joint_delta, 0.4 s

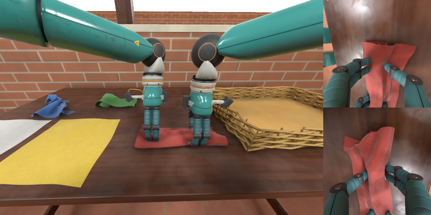R joints 82 42 -82 91 84 -76 -114, 457 -103 18, -5 0 -100, -100 1 5, 36, tips 0 -27 145, 12 26 147, -12 27 147. L joints 86 24 -82 64 -81 85 54, 460 26 24, -28 0 -96, 96 -2 -28, 31, tips 0 25 146, 12 -23 146, -12 -23 146. Torso joints 479. Base. Head 0 29. Camera 199 0 260, 88 0 -48, 0 -100 0

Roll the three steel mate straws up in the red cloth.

R501496501488502499491517t500492500i500508500m500507500 L502492501477502504486501t500500499i500500500m500500500 B500500500
